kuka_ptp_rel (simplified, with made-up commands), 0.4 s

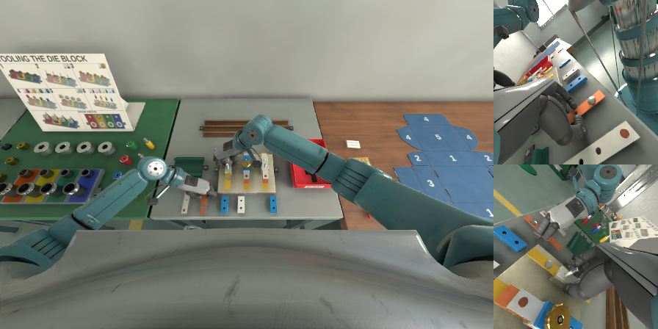R joints 45 9 -64 81 57 -61 -33, 411 71 52, 3 -1 -100, 5 100 -1, 22, tips 16 28 125, 24 65 126, 7 65 126. L joints 10 40 -35 103 74 -67 -62, 296 158 -3, -10 -6 -99, -1 100 -6, 7, tips 17 -30 106, 18 -61 107, 7 -44 73. Torso joints 372. Base. Head 0 62. Camera 112 0 610, 47 0 -88, 0 -100 0

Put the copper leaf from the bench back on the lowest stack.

R: PTP_REL {A1 0.29, A2 0.19, A3 0.14, A4 0.88, A5 0.00, A6 -0.65, A7 0.65}
R: GRIP(33.4)
R: SET_thumb({thumb_x -0.2, thumb_y -5.0, thumb_z 0.2})
R: SET_index({index_x 0.1, index_y 6.5, index_z 0.1})
R: SET_middle({middle_x 0.0, middle_y 5.3, middle_z 0.1})
L: GRIP(0.0)
L: SET_thumb({thumb_x 0.9, thumb_y -2.0, thumb_z -0.7})
L: SET_index({index_x 0.6, index_y 1.6, index_z -0.3})
L: SET_middle({middle_x 0.0, middle_y -0.1, middle_z -2.7})
